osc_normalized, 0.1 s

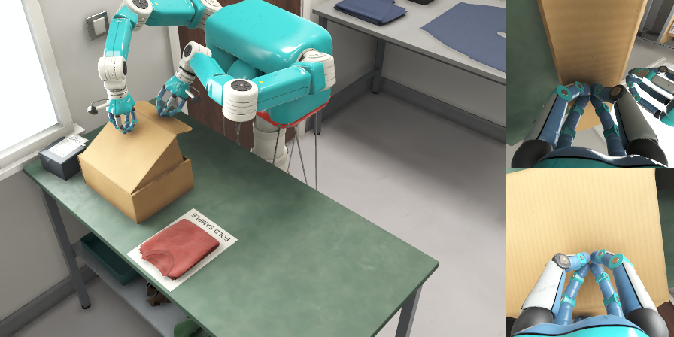R 549 -68 216, 0 0 -100, -77 -64 0, 4, tips 0 -9 123, 9 0 124, 0 9 124, -9 0 123. L 418 -44 226, 59 -16 -79, 59 75 29, 5, tips 0 9 124, 8 0 123, 0 -9 123, -9 0 124. Base. Camera 1192 1290 1257, -50 -58 -64, -74 67 -3

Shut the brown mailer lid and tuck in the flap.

[0.000, 0.000, 0.000, 0.000, 0.000, 0.000, 0.94, 0.000, 0.000, 0.000, 0.000, 0.000, 0.000, 0.000, 0.000, 0.000, 0.000, 0.000, 0.000, 0.008, 0.001, -0.017, 0.001, -0.031, 0.002, 0.93, 0.000, 0.000, 0.000, 0.000, 0.000, 0.000, 0.000, 0.000, 0.000, 0.000, 0.000, 0.000, 0.000, 0.000, 0.000]
